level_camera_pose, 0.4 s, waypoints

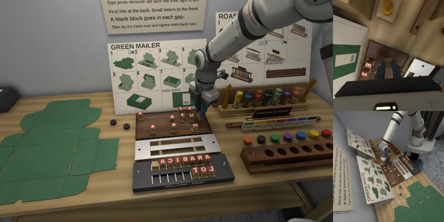R 130 464 553, 0 100 0, 54 0 -84, 18. Base. Camera 521, -1 63 77, 100 1 0
R532616388500600500554500416018 B500500500

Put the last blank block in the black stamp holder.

R529608377499600498549499413000
